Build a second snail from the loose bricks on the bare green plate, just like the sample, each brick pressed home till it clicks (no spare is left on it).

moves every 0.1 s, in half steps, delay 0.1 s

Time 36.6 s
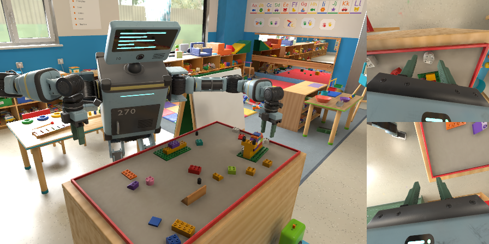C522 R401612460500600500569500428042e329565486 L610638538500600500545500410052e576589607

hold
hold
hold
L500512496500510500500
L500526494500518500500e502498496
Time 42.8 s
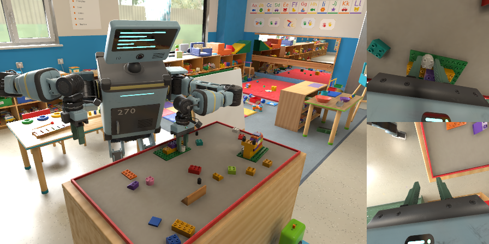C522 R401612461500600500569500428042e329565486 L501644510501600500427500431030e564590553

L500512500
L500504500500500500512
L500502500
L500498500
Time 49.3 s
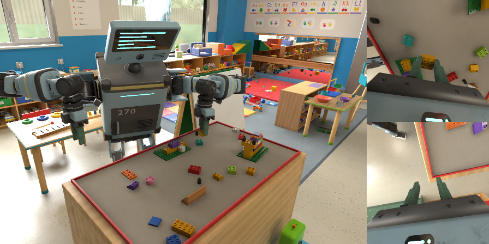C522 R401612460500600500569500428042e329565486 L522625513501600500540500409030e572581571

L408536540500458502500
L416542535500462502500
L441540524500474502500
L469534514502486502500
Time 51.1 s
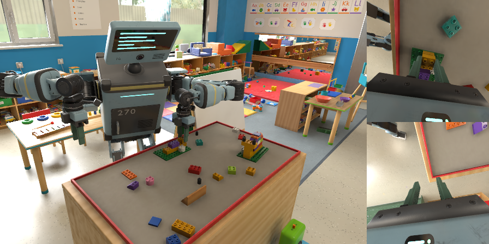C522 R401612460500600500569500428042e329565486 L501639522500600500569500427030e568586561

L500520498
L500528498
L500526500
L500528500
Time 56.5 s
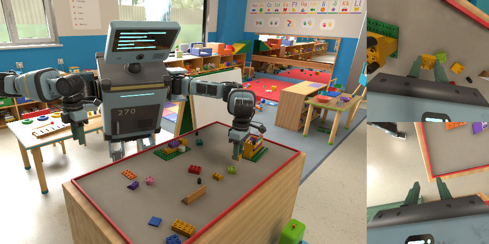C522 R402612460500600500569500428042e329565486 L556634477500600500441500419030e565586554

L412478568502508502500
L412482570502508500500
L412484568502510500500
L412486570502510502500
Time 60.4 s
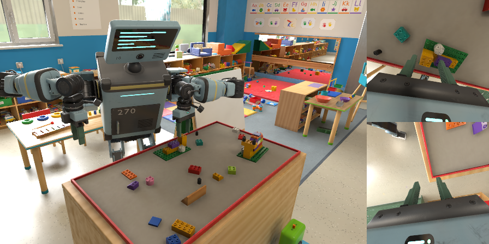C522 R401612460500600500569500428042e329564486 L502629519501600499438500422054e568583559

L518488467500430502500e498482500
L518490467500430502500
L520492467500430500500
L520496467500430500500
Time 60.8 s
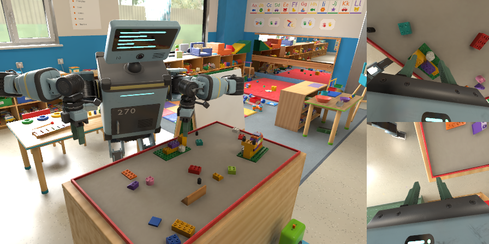C522 R402612460500600500569500428042e329564486 L506626512500600500485500401054e567579559

L518496467500430500500
L518498467500430500500
L518498467500430500500e496490492
L518500467498430500500e496490494
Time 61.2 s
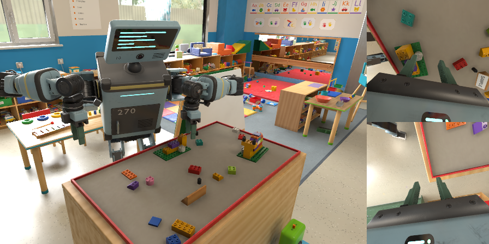C522 R401612460500600500569500428042e329564486 L510625504501600500537500407054e566579557

L518500467498430500500e496494492
L518500467500430500500e493498488
L518500467500432502500e493498488
L518502467500432502500e493498488
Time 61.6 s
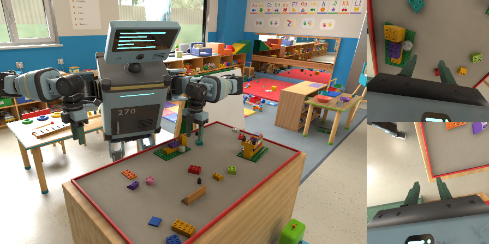C522 R401612460500600500569500428042e329565486 L514625497501600500579499439054e565577555

L518502467500430500500e493498488
L518502467500430500500e493498488
L518504467500430500500e493498488
L520504467500430500500e493498488
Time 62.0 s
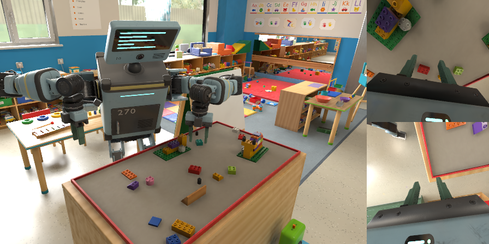C522 R401612460500600500569500428042e329565486 L518625490500600500599500487054e563577553

L520504467498430500500e489496489
L518504467498430500500
L518506467500430500500
L518506467500430500500
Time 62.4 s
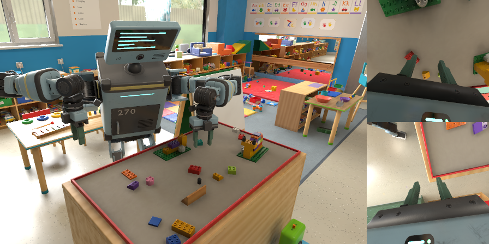C522 R401612460500600500569500428042e329565486 L522626482500600500592500539054e561576550

L518506469500430500500
L518506469500430500500e489496485
L518506467500432500500e485494483
L518506467498432500500e487496483
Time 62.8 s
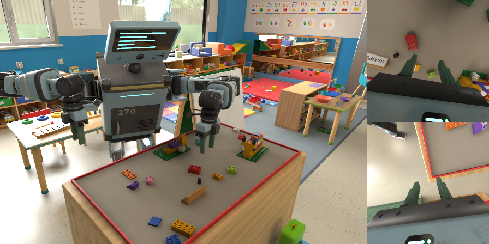C522 R402612460500600500569500428042e329565486 L526628475500600500560499580054e558577546

L518510467498430500500
L518510467500430500500
L518512467500430500500
L518512467500430500500
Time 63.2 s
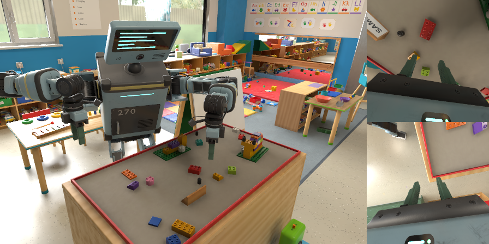C522 R402612460500600500569500428042e329565486 L530630468500600500511500599054e555577542

L518512467500430500500e479500479
L518514467498430500500
L518518467498432500500
L516524471500436500500
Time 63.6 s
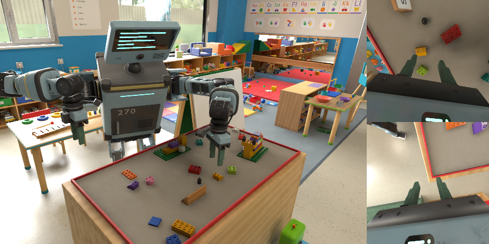C522 R401612460500600500569500428042e329565486 L534633461500600500459500591054e550578537

L515526477500450500500
L509526483500466500500
L505518492500482500500
hold
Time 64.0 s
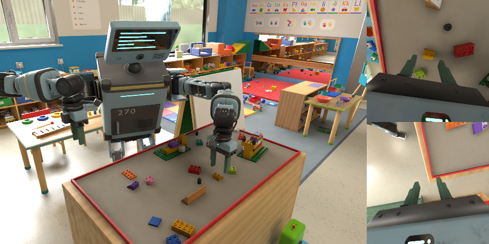C522 R402612460500600500569500428042e329565486 L536638456500600501431499573054e546582533

hold
hold
L496518500498504500500
L492536501500508500500
L496540502
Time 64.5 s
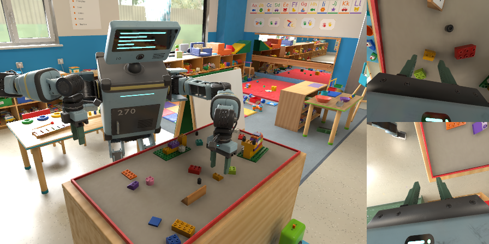C522 R401612460500600500569500428042e329565486 L536640456500600500431500573054e546583533

L498532500e500510502
L500520500e500502502
hold
hold
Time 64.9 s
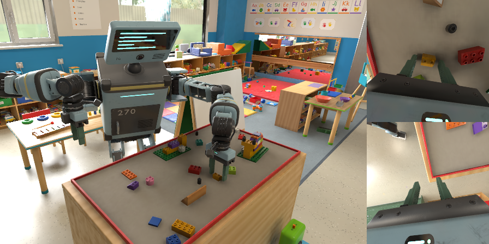C522 R401612460500600500569500428042e329565486 L535647456500600501433499574054e546586532

L500502500500500500460
L500500500500500500460
L500500500500500500460
L500500500500500500468
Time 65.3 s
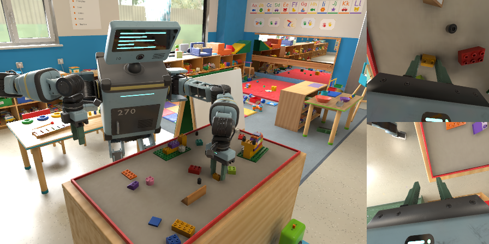C522 R401612460500600500569500428042e329565486 L535647456500600500433500574032e546585532

hold
hold
L489476509500518500500
L477454517500536500500
L466452526500552500500
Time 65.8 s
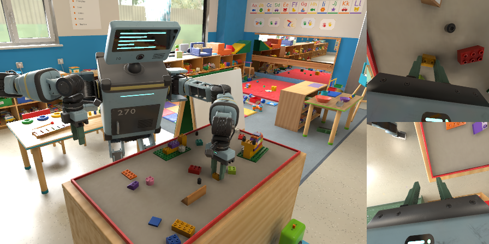C522 R402612460500600500569500428042e329565486 L535645457500600500437499578030e547585533

L458466533500564500500
L454476533500570500500e515482515
L454482533500570500500e513482515
L454486533500570500500
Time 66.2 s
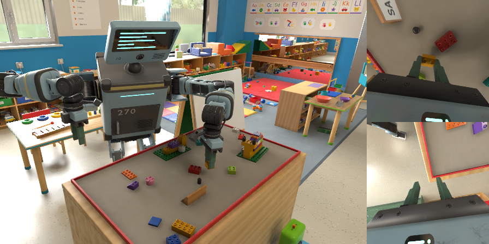C522 R402612460500600500569500428042e329565486 L526637463500600500478500598030e550580537

L454486535502570500500
L456488535502570500500
L454490533500570500500
L454492533500570500500e504494506
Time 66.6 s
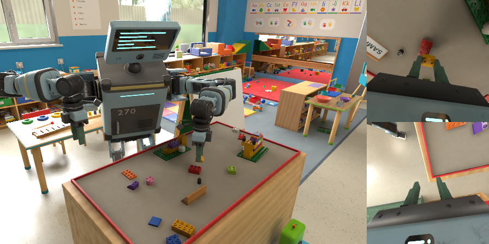C522 R401612460500600500569500428042e329565486 L516634471500600500530500595030e553579539

L454492533502570500500e500490502
L456494533502570500500
L454496535500570500500
L454496535500570502500
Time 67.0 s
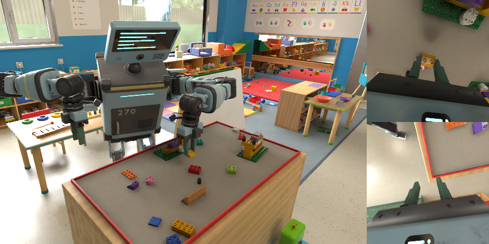C522 R401612460500600500569500428042e329565486 L506632478501600500575500567030e553578540

L456498535502570500500
L454498533500570500500e496496496
L454500533500570500500e494496494
L454502533500568500500e491502491
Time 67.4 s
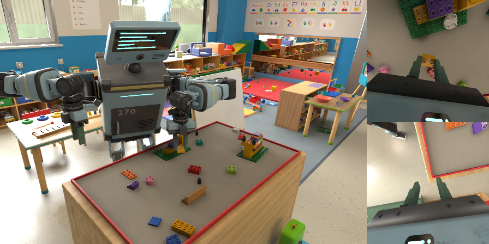C522 R402612460500600500569500428042e329565486 L497632486500600500598500519030e552578539

Re500498500 L454504535502570500500e491504487
L456504535502570500500e489506489
L454506533500570500500e489504489
L456518533500566500500e487508487
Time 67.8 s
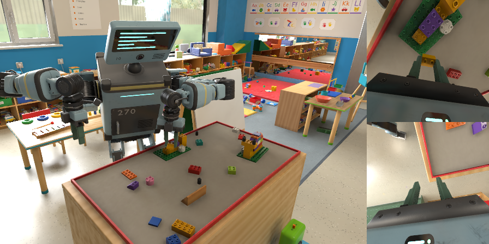C522 R402612460500600500569500428042e329564487 L487632493500600500594500467030e550578537

L460518529500560500500
L471522520500544500500
L483524513500526500500
L494514506
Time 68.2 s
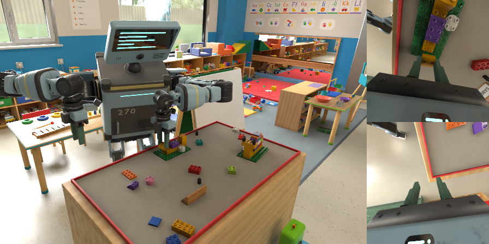C522 R401612460500600500569500428042e329564486 L478636499500600500572500430030e547580534

L498506502500502500500
hold
L500500498
hold
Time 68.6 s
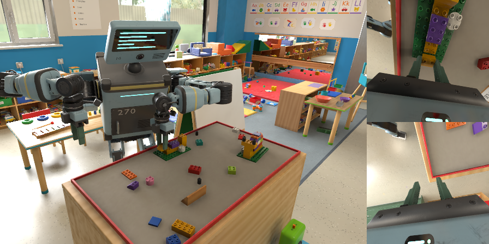C522 R402612460500600500569500428042e329564486 L478638500500600500568500427030e547582534

hold
hold
L500502500
L500508500
L500516500
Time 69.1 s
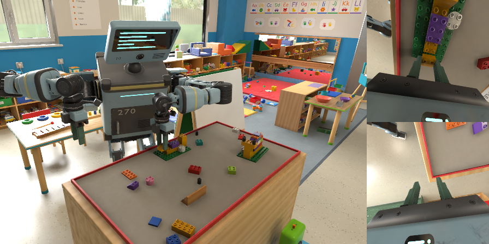C522 R401612460500600500569500428042e329564486 L478638500500600500568500427030e547582534

L500522500
L500522500
L502518502
L502510502
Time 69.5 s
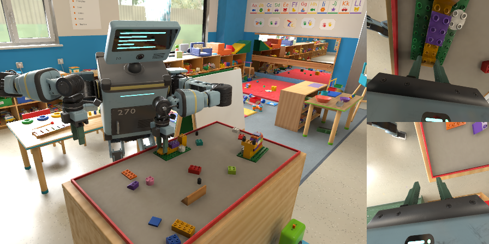C522 R401612460500600500569500428042e329564486 L478643500500600500568500427030e547584533

L502506502
L502506500
L500508500
L500512500
